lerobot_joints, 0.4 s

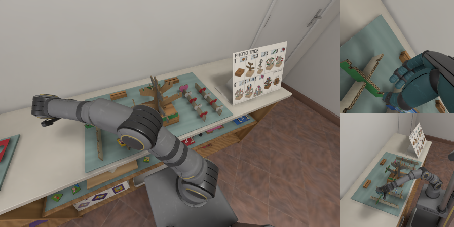R joints -44 36 7 65 -43 72 64, 487 324 114, -3 -23 -97, 99 -13 0, 17, tips 13 24 104, 18 54 105, 3 54 105. Torso joints 410. Base. Head -23 51. Camera 10 130 577, 58 -25 -78, -39 -92 0
{"j1.pos": -44.1, "j2.pos": 35.7, "j3.pos": 6.9, "j4.pos": 65.1, "j5.pos": -43.5, "j6.pos": 72.4, "j7.pos": 63.5, "grip.pos": 21, "thumb_x.pos": 12.5, "thumb_y.pos": 24.3, "thumb_z.pos": 104.3, "index_x.pos": 17.8, "index_y.pos": 54.3, "index_z.pos": 105.1, "middle_x.pos": 3.3, "middle_y.pos": 53.7, "middle_z.pos": 104.9, "t1.pos": 409.8, "forward.pos": 0.0, "left.pos": 0.0, "turn_left.pos": 0.0, "pan.pos": -23.2, "tilt.pos": 50.9}

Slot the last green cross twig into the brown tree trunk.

{"j1.pos": -45.2, "j2.pos": 44.7, "j3.pos": 7.5, "j4.pos": 58.0, "j5.pos": -45.4, "j6.pos": 68.0, "j7.pos": 58.9, "grip.pos": 21, "thumb_x.pos": 12.5, "thumb_y.pos": 23.9, "thumb_z.pos": 104.8, "index_x.pos": 17.8, "index_y.pos": 53.9, "index_z.pos": 105.5, "middle_x.pos": 3.3, "middle_y.pos": 53.4, "middle_z.pos": 104.9, "t1.pos": 409.9, "forward.pos": 0.0, "left.pos": 0.0, "turn_left.pos": 0.0, "pan.pos": -23.1, "tilt.pos": 50.8}
